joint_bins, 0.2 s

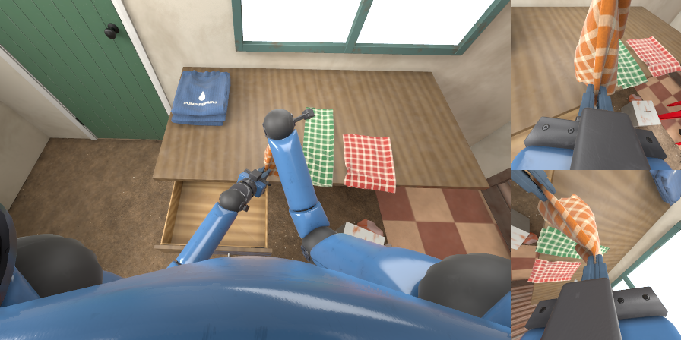R joints -26 15 111 -20 -99 -110, 570 -66 1103, 53 -12 -84, 69 63 35, 3. L joints -28 -12 102 6 -31 -7, 492 -17 961, 73 -45 -51, -52 -85 0, 11. Torso joints 807. Base. Camera 95 3 1714, 47 2 -88, 4 -100 0

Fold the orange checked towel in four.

129 123 134 139 133 121 4 110 126 130 67 122 200 17 128 128 128 128
